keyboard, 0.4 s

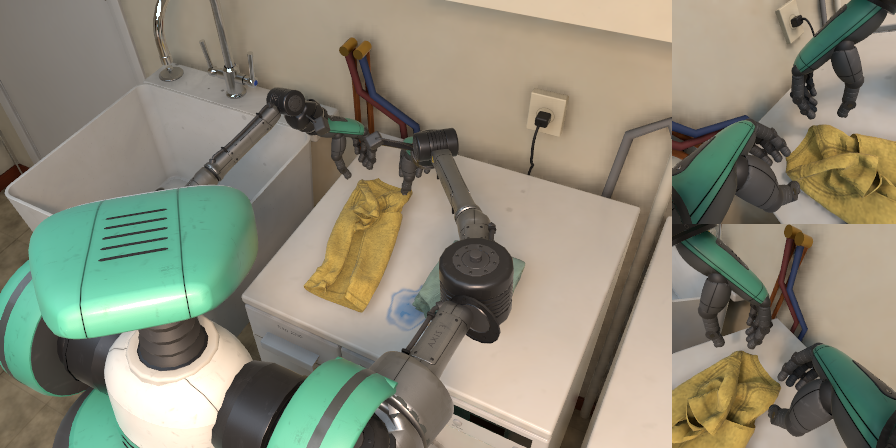R 57 907 997, -20 98 6, 8 -4 100, 33, tips 15 23 124, 21 71 125, 4 71 125, -13 72 122, -28 74 110. L -37 912 1051, 14 98 -17, -86 3 -51, 34, tips 15 -22 124, 21 -71 125, 4 -72 125, -13 -72 122, -27 -74 110. Base. Camera 1831, -6 71 70, 100 9 0

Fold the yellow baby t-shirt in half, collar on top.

R> f10 w6 L> d7 f10 s2 q1 l1 x1
